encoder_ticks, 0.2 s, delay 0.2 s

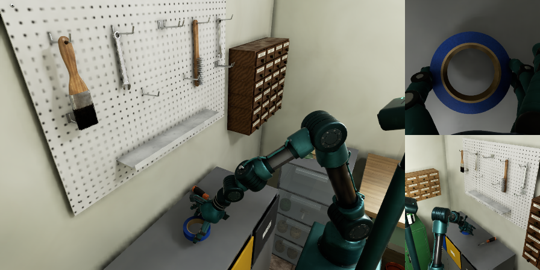R joints -39 20 114 7 13 94, 518 356 72, 49 25 -83, 51 -86 4, 103, tips 0 -63 145, 35 82 144, 12 57 147, -12 58 147, -35 81 144. Camera 65 928 878, 52 -71 -47, -82 -58 -3
1604,2277,3348,2122,2192,3121,103,0,-63,145,35,82,144,12,57,147,-12,58,147,-35,81,144

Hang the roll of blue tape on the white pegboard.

1584,2254,3356,2158,2178,3139,88,0,-52,146,35,78,145,12,48,148,-12,48,147,-35,78,145
